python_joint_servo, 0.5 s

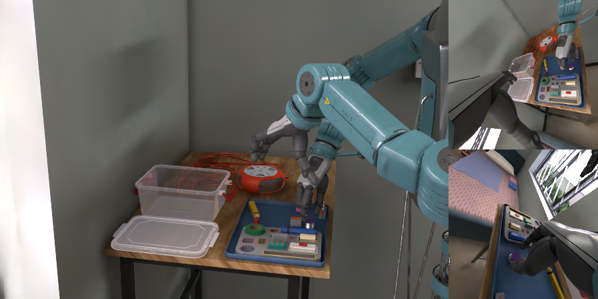R joints 60 36 -97 114 29 -44 36, 360 -30 42, 1 1 -100, 51 86 2, 19, tips 15 23 125, 15 70 125, 6 44 74. L joints 32 58 -25 131 66 -74 6, 405 216 225, 0 0 -100, -71 71 0, 96, tips 15 36 106, 21 -129 107, 4 -130 108. Torso joints 323. Base. Camera 320 1250 598, 18 -94 -30, -98 -20 1
right.servo_j([1.051, 0.625, -1.698, 1.981, 0.507, -0.773, 0.624])
right.gripper.move(0.019)
right.move_thumb(0.015, 0.023, 0.125)
right.move_index(0.015, 0.070, 0.125)
right.move_middle(0.006, 0.044, 0.074)
left.servo_j([0.553, 1.017, -0.443, 2.294, 1.146, -1.290, 0.111])
left.gripper.move(0.096)
left.move_thumb(0.015, 0.036, 0.106)
left.move_index(0.021, -0.129, 0.107)
left.move_middle(0.004, -0.130, 0.108)
torso.move(0.323)
base.move(0.000, 0.000, 0.000)

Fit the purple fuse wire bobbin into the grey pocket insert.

right.servo_j([1.043, 0.613, -1.725, 1.944, 0.477, -0.738, 0.642])
right.move_thumb(0.016, 0.023, 0.125)
left.servo_j([0.554, 1.017, -0.443, 2.294, 1.147, -1.291, 0.111])
left.move_thumb(0.015, 0.037, 0.107)
left.move_middle(0.004, -0.131, 0.108)
